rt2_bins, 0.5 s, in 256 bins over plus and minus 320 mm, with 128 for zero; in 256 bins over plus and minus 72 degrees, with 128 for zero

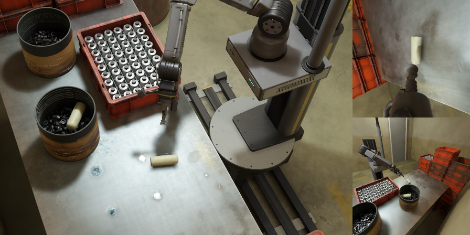R 579 162 133, 38 59 -71, 2 -78 -63, 40. Base. Camera 1014 1088 1734, -26 -49 -83, -91 41 4

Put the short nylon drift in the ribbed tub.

0 124 139 111 124 121 156 0 128 128 128
